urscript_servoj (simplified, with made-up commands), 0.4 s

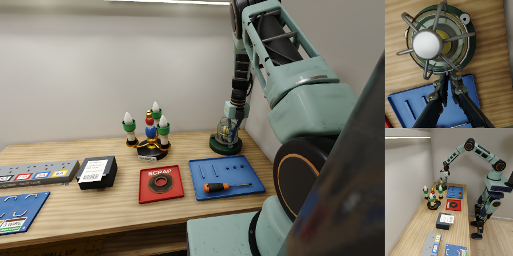R joints -1 57 -19 81 23 46 -27, 601 -113 97, 0 0 -100, 1 -100 0, 7. Torso joints 454. Base. Camera -87 187 580, 85 -13 -51, -14 -99 2
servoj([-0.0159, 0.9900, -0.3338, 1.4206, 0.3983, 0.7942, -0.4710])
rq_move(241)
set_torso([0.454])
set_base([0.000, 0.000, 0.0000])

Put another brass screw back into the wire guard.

servoj([-0.0109, 1.0109, -0.3263, 1.4151, 0.4020, 0.7773, -0.4729])
rq_move(255)
set_base([0.000, 0.000, 0.0002])
